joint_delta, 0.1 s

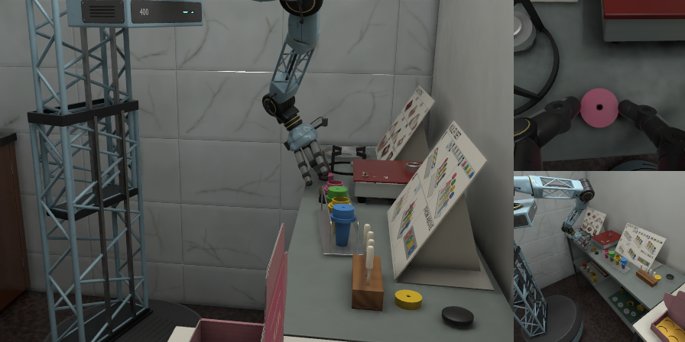R joints -15 96 40 105 34 -68 48, 505 435 27, 57 11 -82, 21 -98 2, 46, tips 0 -35 176, 30 125 157, 0 34 178, -30 124 157. Torso joints 837. Camera 1111 -1269 527, -43 86 -27, 89 45 0

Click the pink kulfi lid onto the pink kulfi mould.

R500500500500500500500483t500506498i500493506m500490497r500493506
